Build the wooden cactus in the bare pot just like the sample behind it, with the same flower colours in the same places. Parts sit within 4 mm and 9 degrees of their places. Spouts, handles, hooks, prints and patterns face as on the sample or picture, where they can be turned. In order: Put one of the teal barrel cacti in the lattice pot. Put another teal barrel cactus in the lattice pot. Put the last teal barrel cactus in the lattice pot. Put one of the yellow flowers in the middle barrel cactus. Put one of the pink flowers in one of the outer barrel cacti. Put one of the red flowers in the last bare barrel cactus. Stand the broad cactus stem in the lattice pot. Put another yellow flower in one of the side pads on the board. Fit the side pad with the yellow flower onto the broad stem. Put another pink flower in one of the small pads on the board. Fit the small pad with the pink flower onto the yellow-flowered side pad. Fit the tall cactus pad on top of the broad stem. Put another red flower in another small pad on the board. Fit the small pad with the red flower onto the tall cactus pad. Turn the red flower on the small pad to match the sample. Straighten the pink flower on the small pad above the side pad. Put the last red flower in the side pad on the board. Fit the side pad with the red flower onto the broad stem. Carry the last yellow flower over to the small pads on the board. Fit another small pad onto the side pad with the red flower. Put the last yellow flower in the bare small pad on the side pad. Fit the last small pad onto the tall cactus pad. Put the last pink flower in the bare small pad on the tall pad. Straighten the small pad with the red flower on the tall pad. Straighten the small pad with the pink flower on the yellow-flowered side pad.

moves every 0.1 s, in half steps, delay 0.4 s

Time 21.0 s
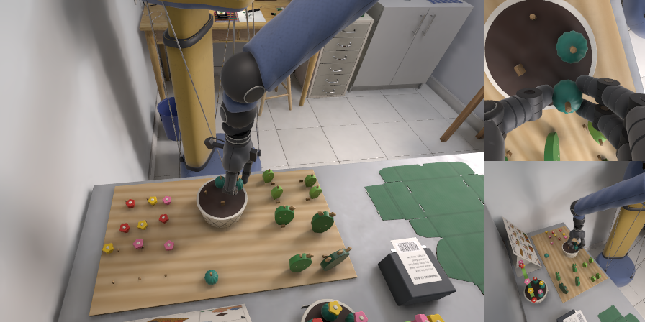C549 R501656366502600501532498595023t500478676i515522678m485523678e580503392

R498504504e494510492
R499502503500500500500e497512495
Re499508498
hold
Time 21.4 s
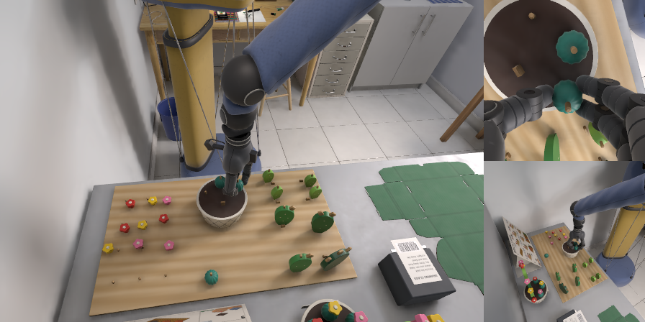C549 R501658365502600502532498595023t500478676i515522678m485523678e579503392

hold
R498504501499500498500
R497510502499500496500
R497512502
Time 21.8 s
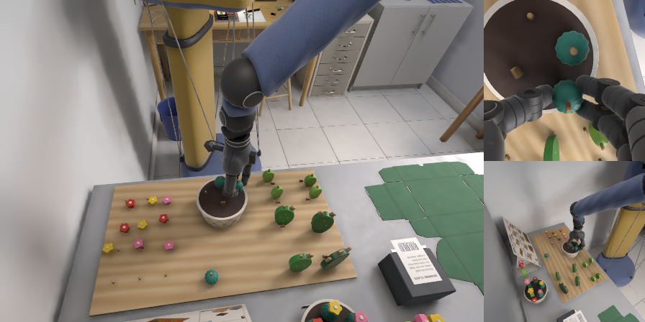C549 R501659366502600502532498595023t500478676i515522677m485523678e579503391

R498512501
hold
hold
hold
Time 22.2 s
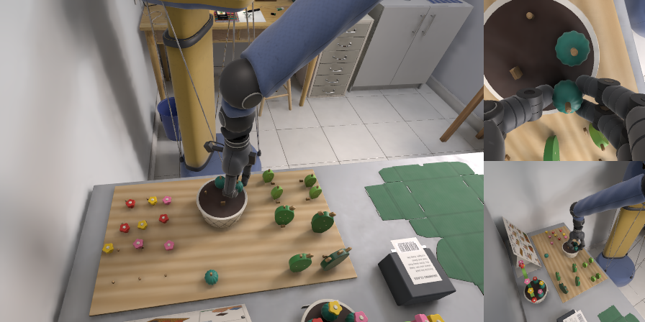C549 R501659366503600501532498595022t500478676i515522677m485523678e578504390

Rt500515494i500488496m500486495
R498500501t500505499i500496499m500495499
R498498501t500499500i500501500m500501500
Rt500498500i500502500m500502500
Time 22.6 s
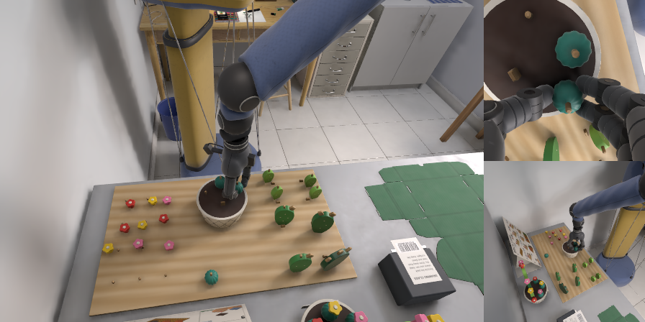C549 R501661366504600502532497595022t500478676i515522677m485523678e577505389

R498496501t500497500i500503500m500503500
R497490502t500496500i500504500m500504500
R498470504t500494500i500505500m500504500
R497446499500498500500i500505500
R492428479498488501500i500502500
R485424454498480501500
R481446428498476501500m500500499
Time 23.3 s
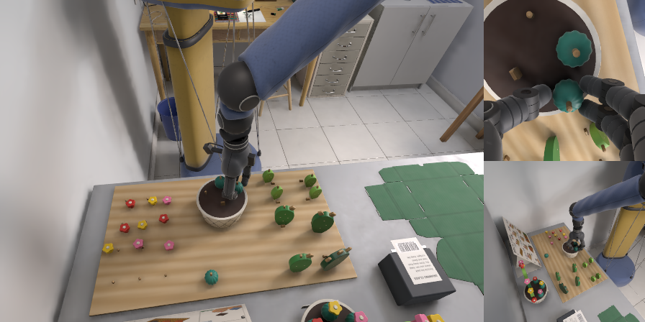C549 R501660365504600502532497595032t500473677i515527678m485528679e577505389

R476476409498476501500
R475508401498476501500
R476528402498476501500
R478538408498476501500
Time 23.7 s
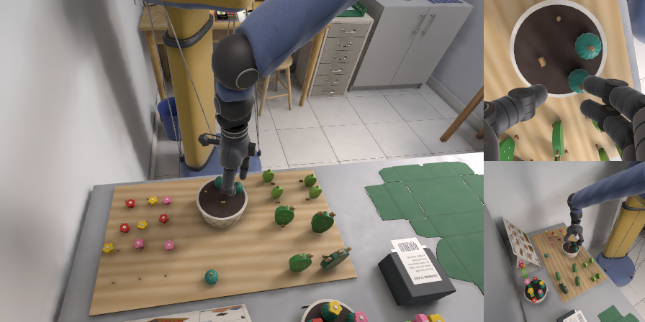C549 R499646359503600501523498597039t500469676i515530678m485530679e578496390

R477542411498476501500
R476542412498476501500
R477542411496476501500
R478538413496476501500
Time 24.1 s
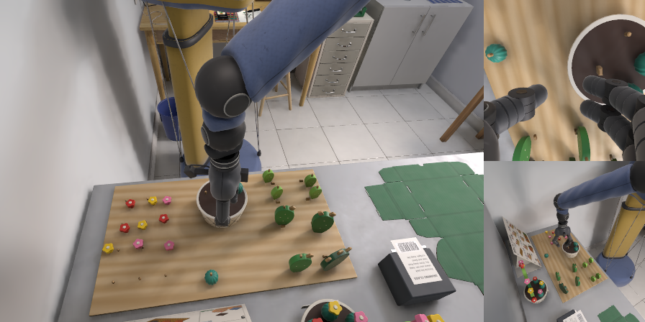C549 R495648340502600501507498600038t500469676i515530678m485530678e571500383

R480534419497478499500
R486534444497486499500
R492534474497492499500
R498520494
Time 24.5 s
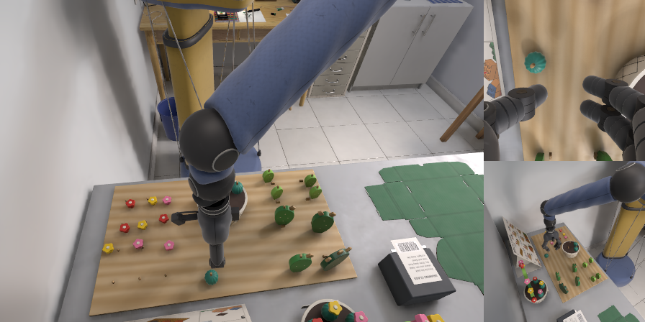C549 R489659318501600501487499599038t500469676i515530678m485530678e561511375

hold
hold
R499496503
R499500503
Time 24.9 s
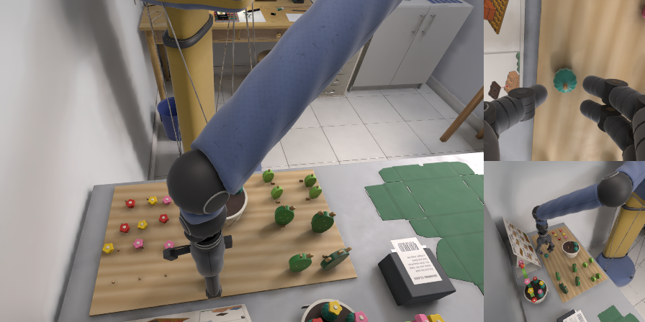C549 R487667307501600501477499597038t500469676i515530678m485530678e553519370

R498510501
R498522501
R499538503
R499546503e476534490
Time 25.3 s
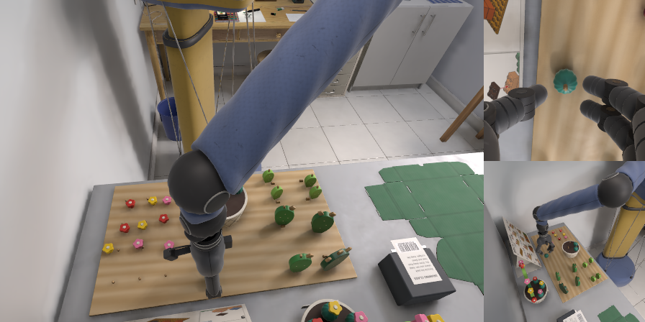C549 R487667307501600500477500597038t500469676i515530678m485530678e553520370

R499536503
R498520504
R499508506
R499500503
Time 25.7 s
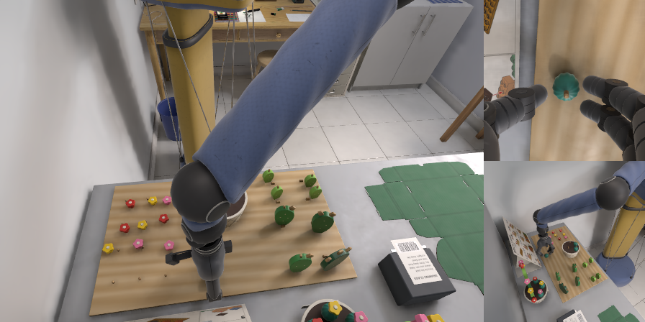C549 R487673307501600500477500597038t500469676i515530678m485530678e552524370

hold
hold
Rt500504500i500497500m500497500
Rt500505500i500496500m500496500
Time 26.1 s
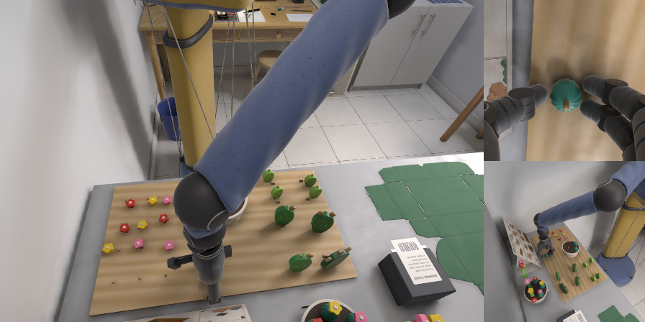C549 R487678307501600500477500597038t500469676i515530678m485530678e550527369

Ri500496500
Rt500505500i500496500m500496500
Rt500505500i500496500m500496500
Rt500505500i500496500m500496500
Rt500503499i500498500m500498500
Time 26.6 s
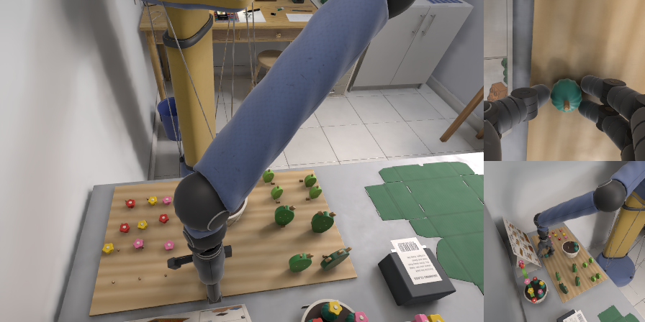C549 R487678307501600500477500597033t500472676i515528678m485528678e550527369

Rt500511496i500492498m500493498
Rt500518492i500486495m500486495
Rt500520491i500484494m500484494
Rt500520492i500483494m500483494
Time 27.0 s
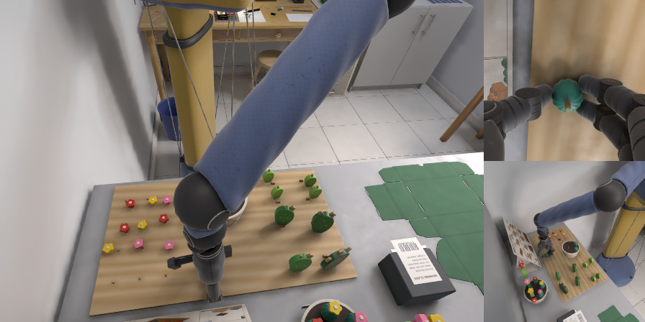C549 R487678307501600500477500597026t500476677i515524678m485525678e550527369

hold
hold
R499468506
R497440514
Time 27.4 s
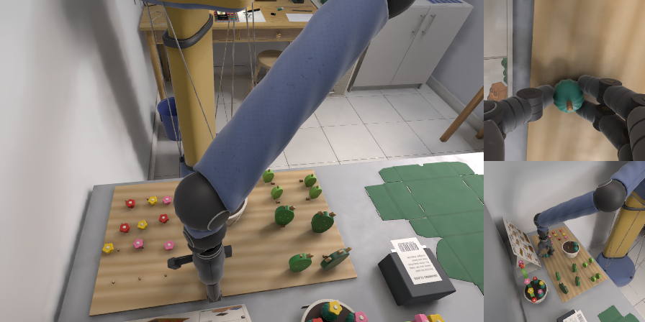C549 R487678307501600500477500597023t500479676i515523678m485523677e550527369

R493418536
R488412557
R487420580503502501500
R483438592
R483462602
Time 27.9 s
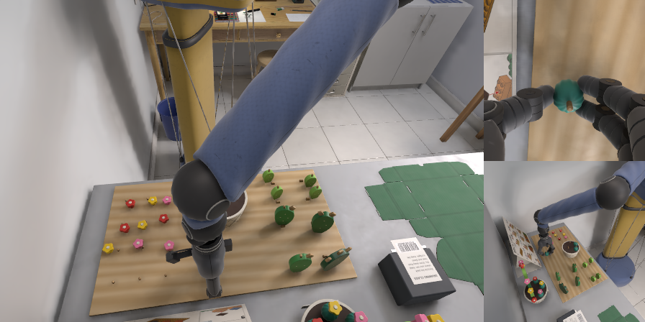C549 R487670309501600500477500597023t500479676i515523678m485523677e552523370

R480480609503500501500
R481490613
R481490613504502499500
R482486610
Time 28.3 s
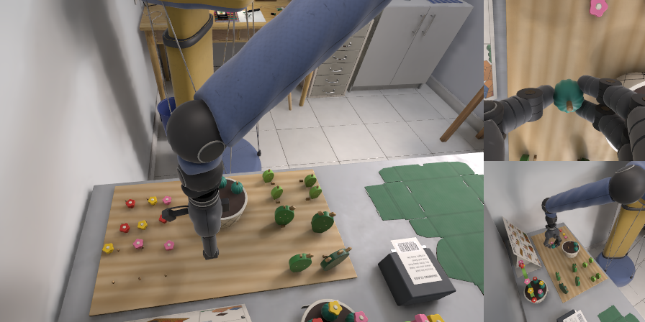C549 R484655326501600500478500598023t500479676i515523678m485523677e561513375

R483488602
R487506570503500501500
R493526536
R496522512
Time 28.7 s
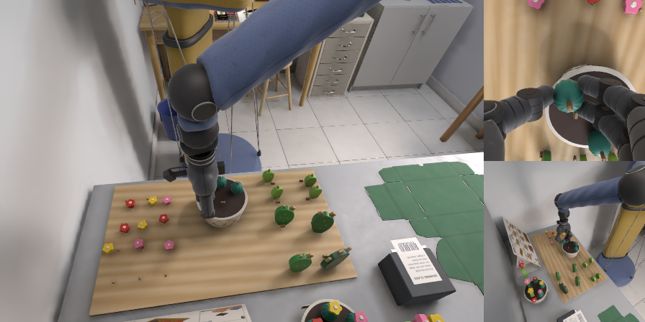C549 R481653349501600501479499598023t500479676i515523678m485523677e567512380

R498508504
hold
hold
hold
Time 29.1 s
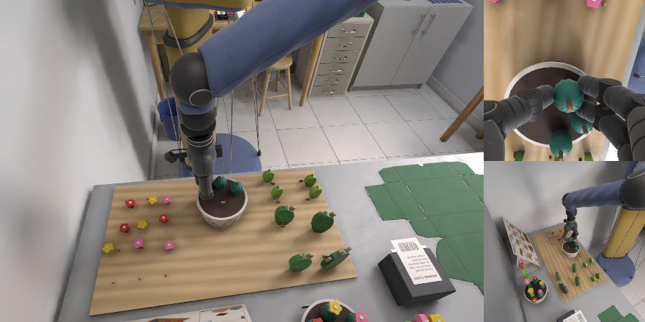C549 R479655361501600502479498598023t500479676i515523678m485523677e569514382

hold
R499500503
R499504503
R499506503
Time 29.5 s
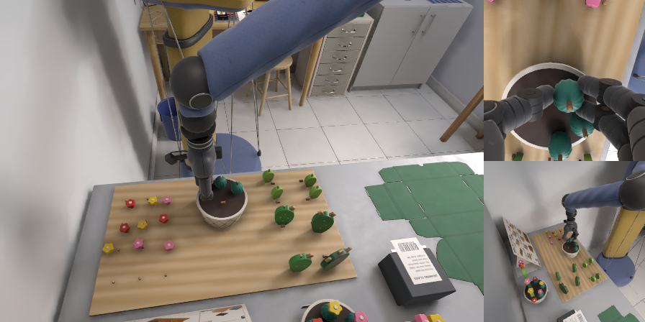C549 R479656361501600503479497598023t500479676i515523678m485523677e569515382

R498506504
R498504504
R499504503
hold
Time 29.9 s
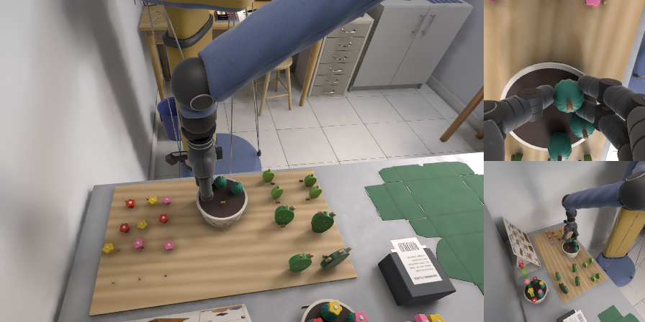C549 R479657362501600503479497598023t500479676i515523678m485523677e569515382

hold
hold
R498506501502500499500
R498512501
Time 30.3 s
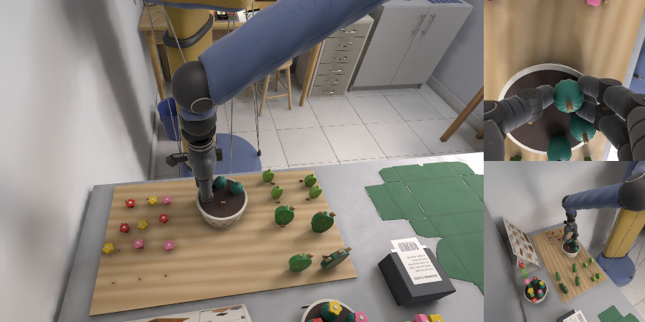C549 R479659362501600503479497598023t500479676i515523678m485523677e569517382

R499514503
R499512503
R499508503
hold
Rt500518493i500483494
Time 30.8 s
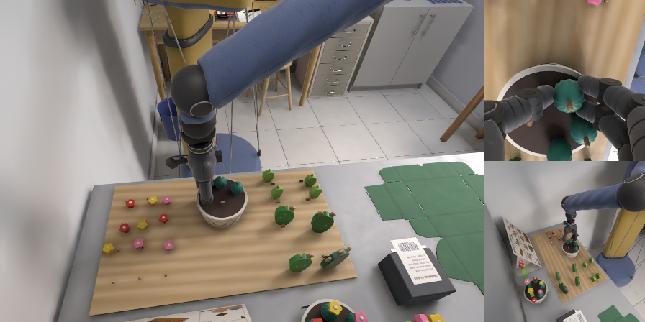C549 R479660362501600504479496598022t500479676i515523678m485523677e568517381

hold
Rt500514495i500487496m500488496
R499502503t500505499i500496499m500496499
R499500503t500499500i500501500m500501500
R498500501t500498500i500502500m500502500
R498498501t500497500i500503500m500503500
R498494501t500496500i500504500m500504500
R499488503
R498468504m500502500
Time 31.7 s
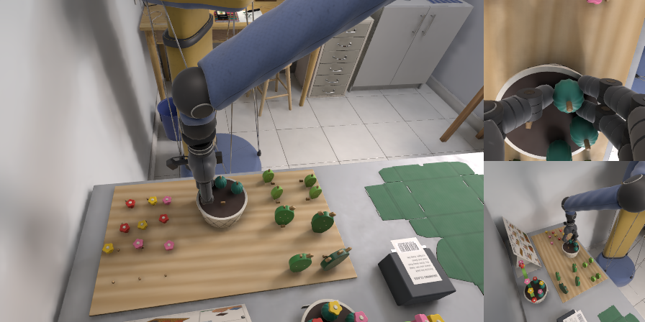C549 R479661362501600504479497598025t500477676i515524678m485524677e568518381

R492448503500498500500t500497500m500501500e499464496
R475436493500490500500e485464486
R451440478499484498500t500497500
R428472463499480498500
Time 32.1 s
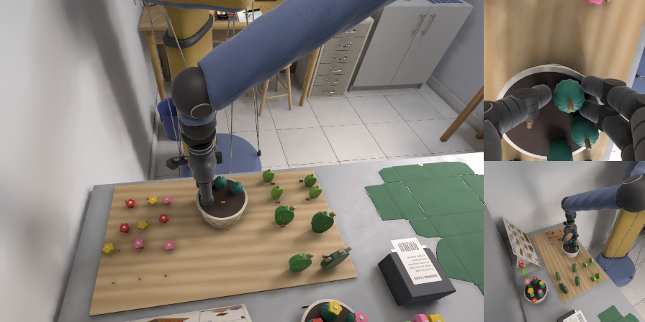C549 R479660361501600504479497598033t500473676i515528678m485528678e568518381

R413504451499480498500
R410524448497480499500
R410528448497480499500
R413528451497480499500
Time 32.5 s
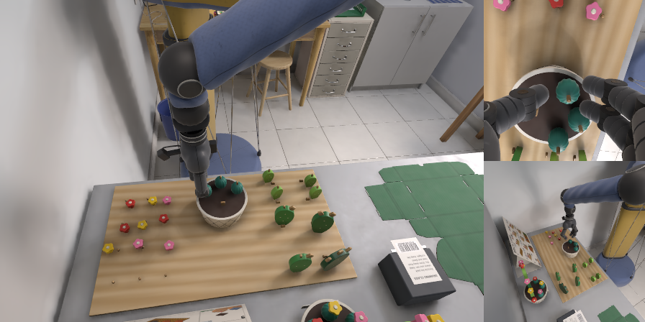C549 R476650360501600503474497597036t500471676i515529678m485529678e565511379

R413526451497480499500
R413526451497480499500
R411526450498480501500
R411528450497480502500
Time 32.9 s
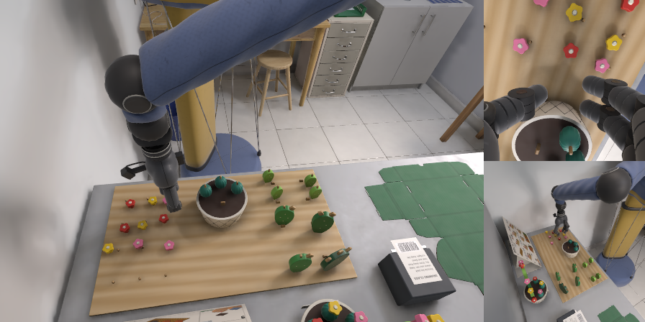C549 R456653348501600503458498591038t500469676i515529678m485529678e549518367

R411528450496480501500
R415530452497482499500
R423532456497484499500
R449536472497488499500
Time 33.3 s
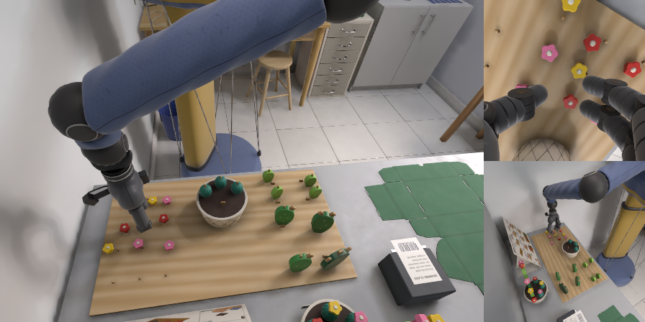C549 R437660337501600502445499584038t500469676i515529678m485529678e531525359

R475534488496492501500
R494520499
R499504503498500501500
hold
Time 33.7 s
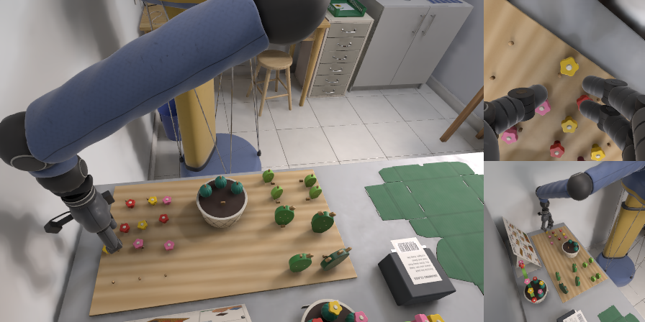C549 R419667326501600501434500576038t500469676i515529678m485529678e512532353

hold
R499510503500498500500t500503500i500496500m500497500
R501522504t500504500m500496500
R499524503500498500500i500496500
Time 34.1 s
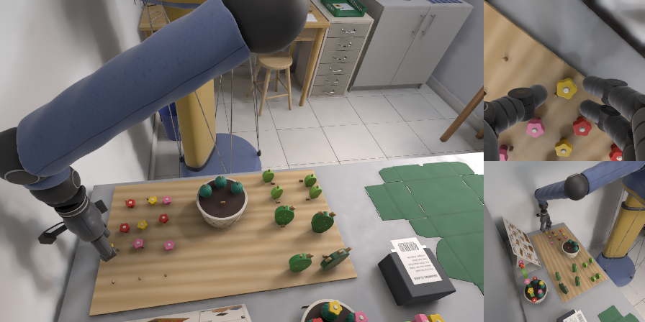C549 R416672324501600500432501573038t500469676i515529678m485529678e507534353

R501518502t500504500i500496500m500496500
R499508503t500502500i500498500m500499500
R501502504t500508498i500494499m500494499
Rt500501500i500499500m500499500
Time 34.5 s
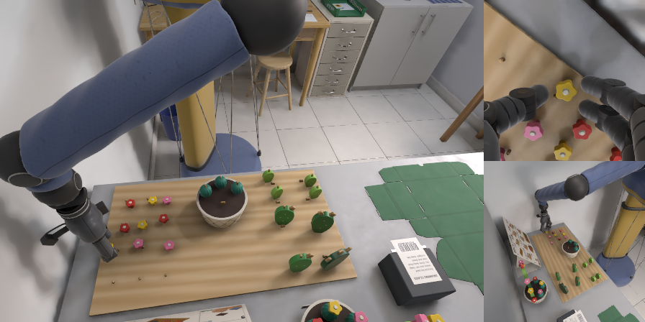C549 R416675324501600500431501573033t500472676i515527678m485527678e507535353

Rt500506499i500494499m500495499
Rt500497502i500502501m500501501
Rt500502501i500497501m500497501
Rt500502501i500497501m500497501
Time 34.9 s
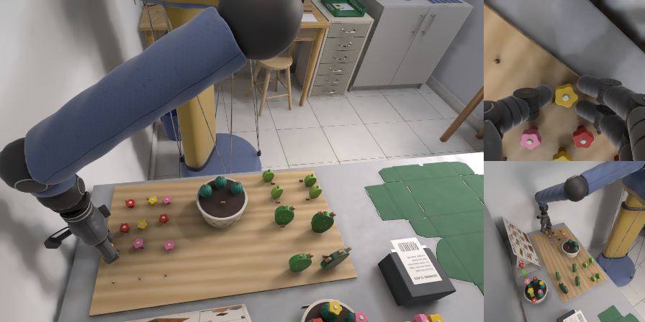C549 R416677324501600500431501572027t500475676i515524678m485524678e506537353

Rt500504500i500495500m500496500
Rt500502500i500494500m500495500
Rt500505498i500496498m500496498
Rt500513495i500490496m500491497
